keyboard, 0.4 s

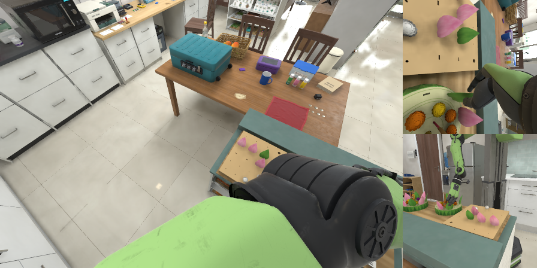R 516 789 246, 54 82 -22, -5 29 96, 8, tips 15 30 125, 16 63 125, 6 43 72, -10 40 64. Base. Head -28 58. Camera 897, 0 85 53, 100 0 0

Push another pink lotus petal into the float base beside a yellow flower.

> a1 r12 w6 index -1 0 0 middle 0 0 1 ring 0 0 1
